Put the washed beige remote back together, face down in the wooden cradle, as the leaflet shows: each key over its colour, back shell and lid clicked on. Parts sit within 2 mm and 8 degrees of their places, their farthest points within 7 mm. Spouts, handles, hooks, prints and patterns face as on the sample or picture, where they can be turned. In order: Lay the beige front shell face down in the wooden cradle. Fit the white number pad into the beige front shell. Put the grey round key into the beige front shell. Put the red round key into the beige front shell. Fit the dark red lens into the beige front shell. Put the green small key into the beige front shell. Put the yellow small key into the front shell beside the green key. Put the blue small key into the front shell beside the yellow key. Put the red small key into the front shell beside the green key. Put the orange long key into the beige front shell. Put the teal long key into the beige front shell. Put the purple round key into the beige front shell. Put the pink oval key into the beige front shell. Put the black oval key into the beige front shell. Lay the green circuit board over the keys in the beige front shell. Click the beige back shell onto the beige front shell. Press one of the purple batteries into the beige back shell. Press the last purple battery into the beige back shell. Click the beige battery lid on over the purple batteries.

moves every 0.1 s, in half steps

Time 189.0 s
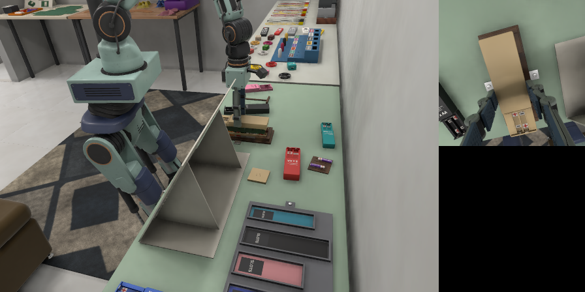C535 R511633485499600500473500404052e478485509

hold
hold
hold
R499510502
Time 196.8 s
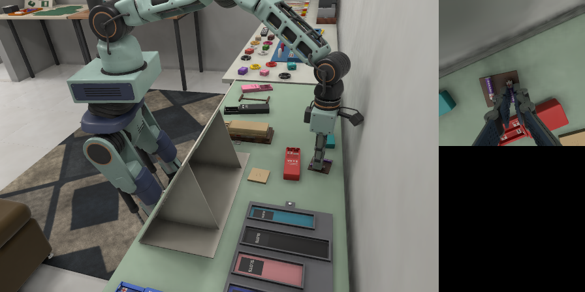C535 R565644433500600501458501409008e504532479

R500486500
R500468500
R499450502e495472514
R496442505
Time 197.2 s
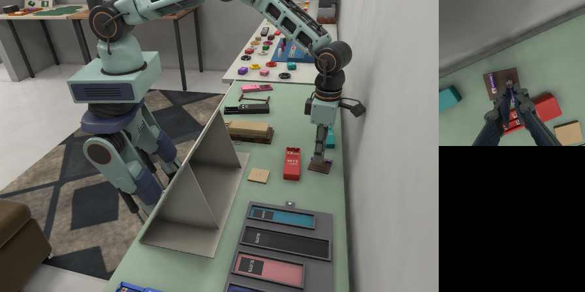C535 R565636433500600501458501409008e504528481

R487446515500498500500
R471460527
R448478550499496502500
R430494571499496502500
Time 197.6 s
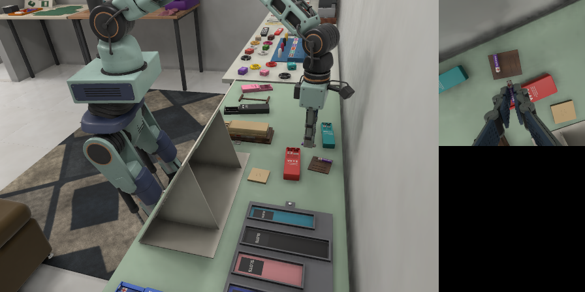C535 R557629441500600500460500408008e500515488

R418500585500494500500
R414500587500494500500
R410500591500494503500
R411500590500494503500
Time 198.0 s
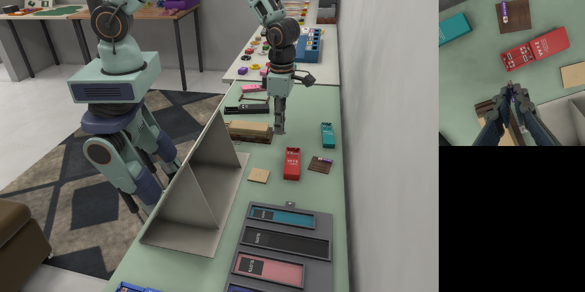C535 R538629461501600500464500407008e491498499

R408502590500494503500e455448548
R405500584500494503500e455452543
R400500578500494503500e451454532
R397502569502494501500e450456520
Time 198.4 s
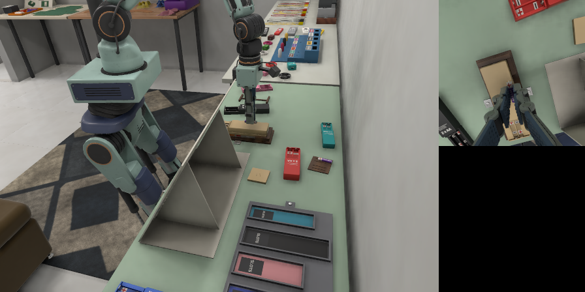C535 R517629478501600499469500405008e480487508

R395502565e450460515
R407502557500496503500e457468510
R429506544500496503500e472480505
R455510527e489492501
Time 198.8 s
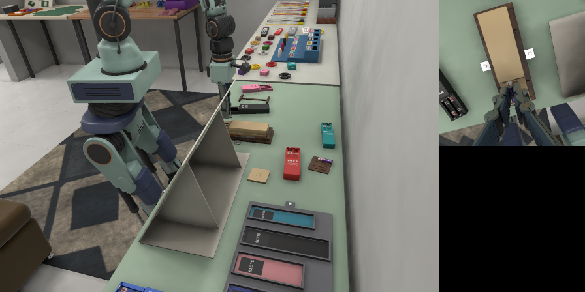C535 R499630490501600499472500404008e471479510

R477514514503498503500
R490514505
R500510500
R503508500
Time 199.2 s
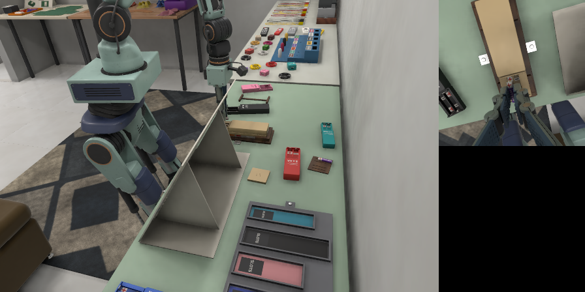C535 R497632491500600500472500404008e472480509

hold
hold
hold
R500508500
R498514499
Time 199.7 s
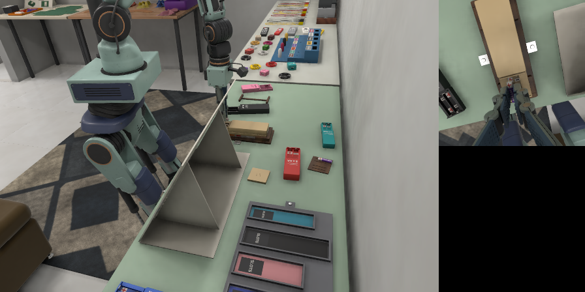C535 R497633491500600501472500404008e473481508

R498516499
R500514500498500499500
R500510500
R499508502
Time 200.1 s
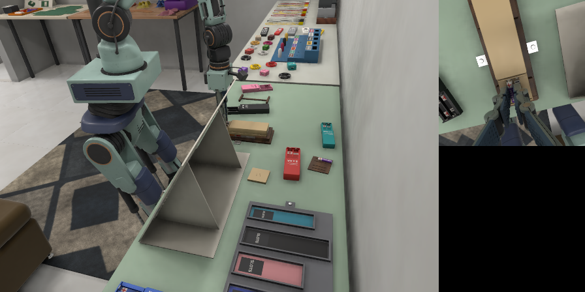C535 R497636491500600500472500404008e475482507

R500508500
R500508500
R500508500
hold
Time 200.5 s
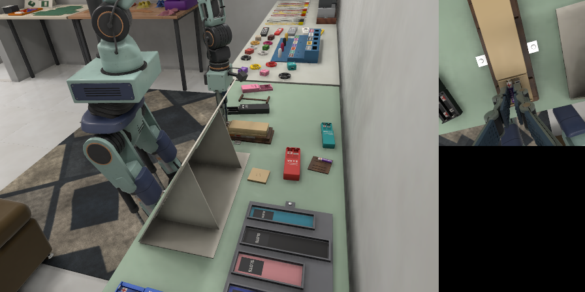C535 R497637491500600500472500404008e476483506

hold
hold
R500500500
hold
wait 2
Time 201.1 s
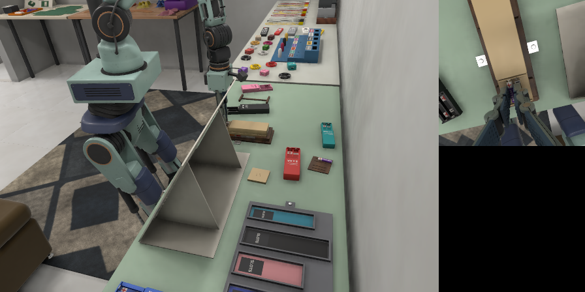C535 R497637491500600500472500404008e476483506

R500500500500500500505
hold
hold
hold
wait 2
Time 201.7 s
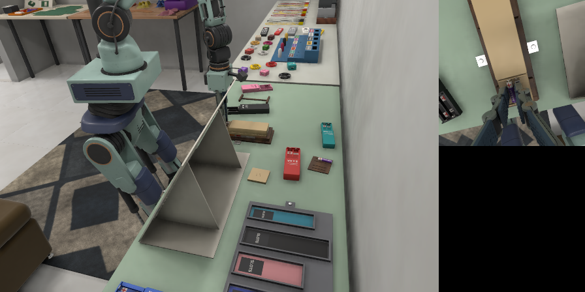C535 R497637491500600500472500404013e476483506

R500492500
R500486500
R500488503
R502494507
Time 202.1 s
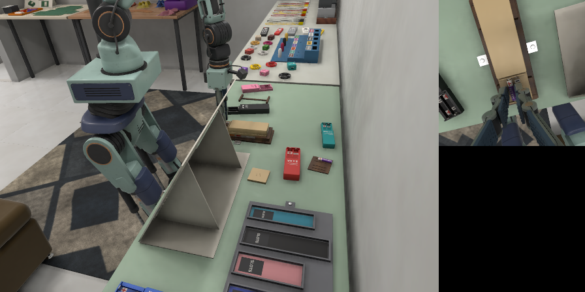C535 R497635491500600500472500404013e474481507

R504498511
R505500512
R504502511
R503506505
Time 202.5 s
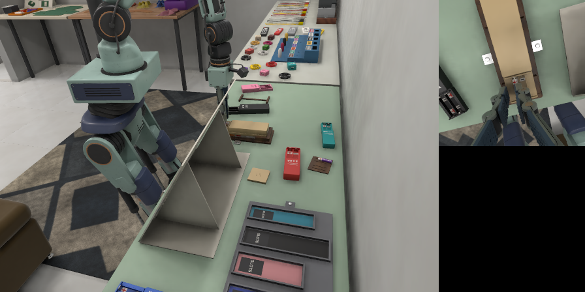C535 R498634493500600500472500404013e474481510

R502510501
R500514500
R497514500
R499514502502500501500
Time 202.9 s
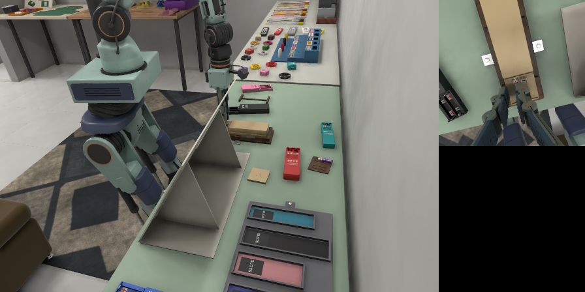C535 R498636493500600499472500404013e475482509

hold
hold
R500506503
R500500503
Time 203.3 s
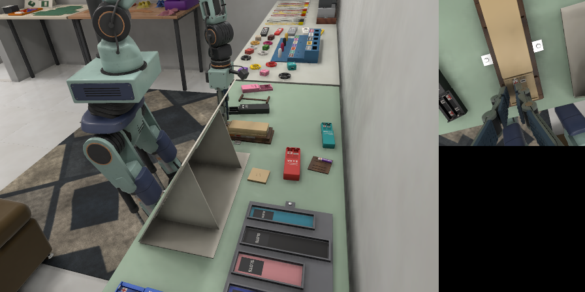C535 R498636493500600500472499404013e475483510

R499498502
R499500502
hold
hold
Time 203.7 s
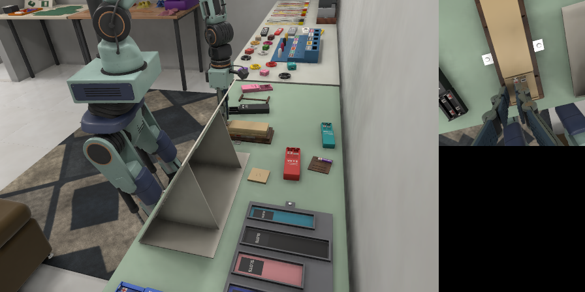C535 R498636494500600500472500404013e475482509

R500494500500500500505
R500486500
R500478500
R503474497
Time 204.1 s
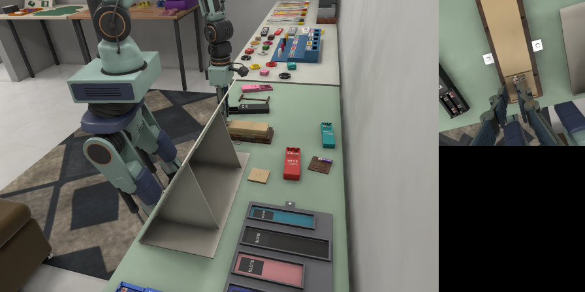C535 R498633493500600500472500404018e472481510

R512476492
R527480481500502500500
R551488463500506500500
R573496447500508500500
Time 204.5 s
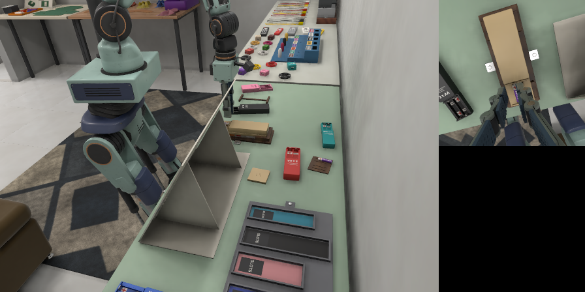C535 R504629489500600500470500405018e472480511

R588502436500508500500
R596502430500508500500e553544488
R597500428500510500500
R597500431500510500500
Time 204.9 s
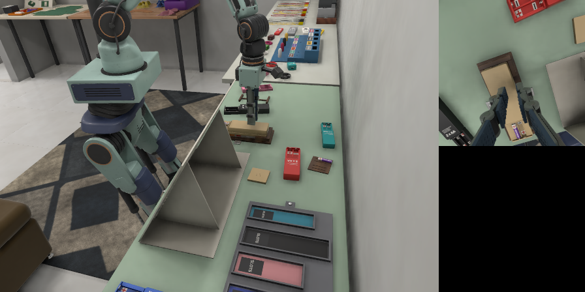C535 R524629474499600501464500407018e483489508

R599500430498508499500
R599500427500508497500
R599500427500510497500
R596500430500510497500
